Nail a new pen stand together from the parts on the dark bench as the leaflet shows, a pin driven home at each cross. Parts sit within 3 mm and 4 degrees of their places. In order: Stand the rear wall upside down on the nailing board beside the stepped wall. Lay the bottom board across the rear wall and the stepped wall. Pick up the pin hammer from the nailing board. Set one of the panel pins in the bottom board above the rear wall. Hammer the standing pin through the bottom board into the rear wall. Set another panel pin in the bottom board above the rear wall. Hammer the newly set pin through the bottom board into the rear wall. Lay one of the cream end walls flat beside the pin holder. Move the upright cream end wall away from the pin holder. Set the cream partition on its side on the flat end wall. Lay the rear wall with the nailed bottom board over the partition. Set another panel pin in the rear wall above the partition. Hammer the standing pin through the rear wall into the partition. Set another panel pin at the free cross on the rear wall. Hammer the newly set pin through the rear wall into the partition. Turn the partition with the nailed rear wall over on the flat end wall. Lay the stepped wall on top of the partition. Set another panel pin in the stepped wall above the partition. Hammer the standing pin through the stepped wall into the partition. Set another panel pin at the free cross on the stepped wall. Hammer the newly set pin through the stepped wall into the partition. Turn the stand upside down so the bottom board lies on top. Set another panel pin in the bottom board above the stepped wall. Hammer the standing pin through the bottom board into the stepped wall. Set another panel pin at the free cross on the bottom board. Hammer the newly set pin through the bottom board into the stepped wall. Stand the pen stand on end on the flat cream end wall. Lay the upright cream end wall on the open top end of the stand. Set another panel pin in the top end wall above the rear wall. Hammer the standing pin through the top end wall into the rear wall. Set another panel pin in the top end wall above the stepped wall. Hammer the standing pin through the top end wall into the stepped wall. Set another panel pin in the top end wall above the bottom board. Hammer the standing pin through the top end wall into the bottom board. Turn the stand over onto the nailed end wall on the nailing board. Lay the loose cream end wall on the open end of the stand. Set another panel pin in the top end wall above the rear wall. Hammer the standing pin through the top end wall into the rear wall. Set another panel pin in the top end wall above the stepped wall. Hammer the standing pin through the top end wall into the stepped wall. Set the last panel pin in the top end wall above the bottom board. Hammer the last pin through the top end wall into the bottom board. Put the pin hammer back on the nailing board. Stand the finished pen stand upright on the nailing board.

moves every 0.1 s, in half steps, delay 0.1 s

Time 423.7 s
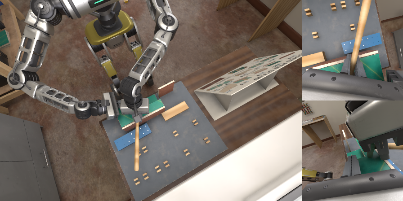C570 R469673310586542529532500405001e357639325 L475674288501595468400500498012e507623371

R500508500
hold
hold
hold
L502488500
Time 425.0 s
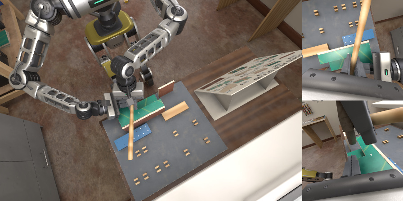C570 R469673310586541530532500405001e357640325 L471659299501594467400501498012e515616373

hold
R500506500
hold
hold
hold
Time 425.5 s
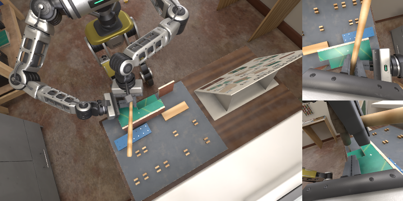C570 R469673310586541530532500405001e357640325 L470659301501595467400501498012e516616373

L502566498
L504610497500498502500
L500532498500498502500
L496444501
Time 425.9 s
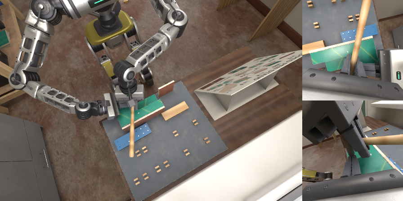C570 R469674310586541529532500405001e357640325 L470668301500595468400499497012e516622374

L499494496
L504572501
L502526502
L498438500
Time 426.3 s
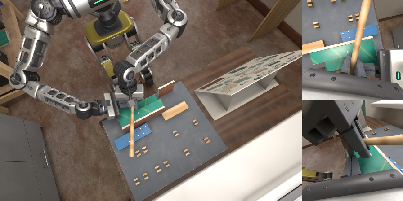C570 R469674311586542529532500405001e357640325 L470669301500595468400499497012e516622374

hold
L496494501
L500538500
L502538498
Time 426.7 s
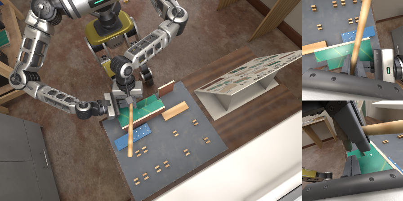C570 R469674310586541529532500405001e357640325 L470664301501594467400500497012e516618373

L502528500
L500520500
L500510500
hold
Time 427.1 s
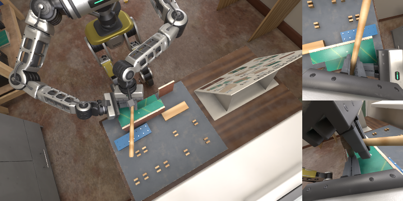C570 R469674310586541529532500405001e357640325 L470668301501595467400500497012e516621374

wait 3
L500484500
L498462502
L498446500
L498452500500502502500
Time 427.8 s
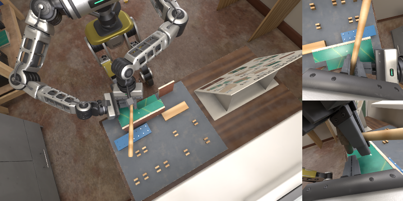C570 R469674310586541529532500405001e357640325 L470664301501594467400500497012e516619374

L498470500
hold
hold
hold
L506566499
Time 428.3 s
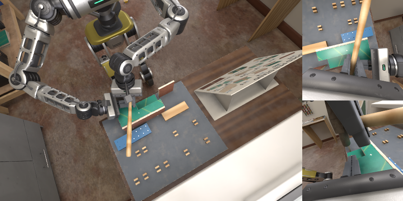C570 R469674310586541529532500405001e357640325 L469658301500595467400499498012e516616373

L509612496
L504532499498498500500
L496430501498498498500e499470496
L495440497
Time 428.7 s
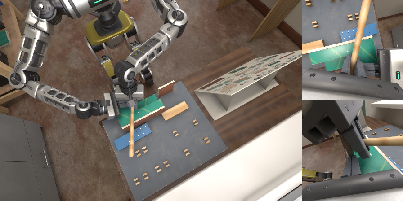C570 R469674310586541529532500405001e357640325 L470668301500595468400499497012e516621374

L498496500
L504540499
L504540499
L502532500
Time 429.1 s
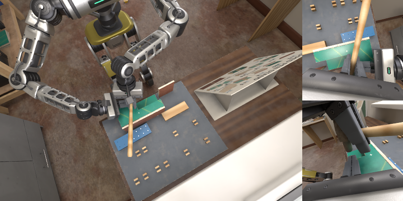C570 R469674310586541529532500405001e357640325 L470664301500594467400499497012e516620374

L500520500
L500510500
hold
hold
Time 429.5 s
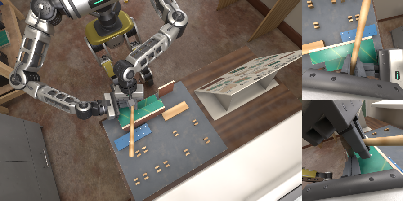C570 R469674310586541529532500405001e357640325 L470668301500594467400499497012e516622374

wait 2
L498482500
L498460500
L496446501
L498452502500500502500
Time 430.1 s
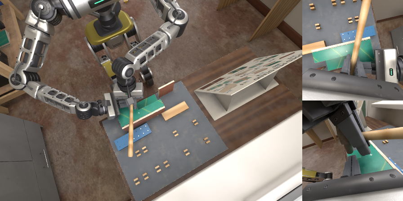C570 R469674310586541529532500405001e357640325 L470663301500594466400499497012e516620374

L498472500
L500490500
hold
hold
hold
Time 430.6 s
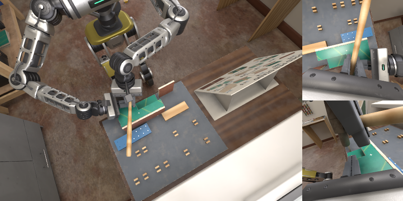C570 R469674310586541529532500405001e357640325 L469658301499594467400498497012e516617374

hold
L502498498
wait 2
L500500500
hold
L502504500
L502520500
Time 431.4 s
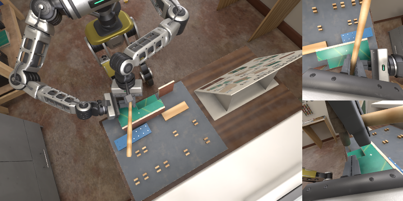C570 R469674310586541529532500405001e357640325 L470658301499594467400498497012e516617374

L502538500
L502542500
L504534499
L502526500
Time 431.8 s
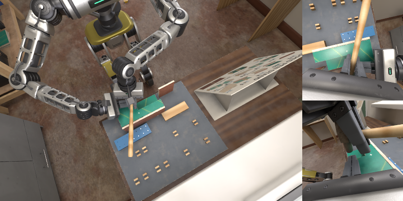C570 R469674310586541529532500405001e357640325 L470665301499594467400498497012e517620374

L500516500
hold
R500504500500500502510 L500502500
R500504500500500502507
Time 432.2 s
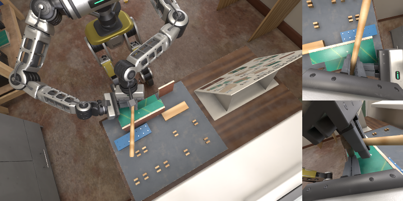C570 R469674310586541529532500405001e357640325 L470668301499594467400498497012e517622374

hold
hold
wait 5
R500502498
R500500498
